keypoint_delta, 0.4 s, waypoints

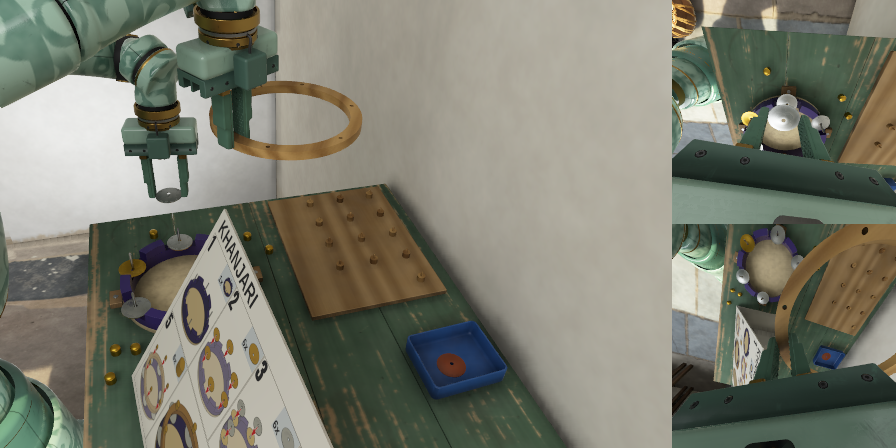R -106 342 605, -1 100 1, 64 0 77, 15. L -252 551 776, 1 100 -10, 99 0 14, 42. Base. Camera 676, 4 62 79, 100 -6 0

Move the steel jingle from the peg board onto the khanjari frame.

R500500500510499512490499489 L452499399490500495508500499
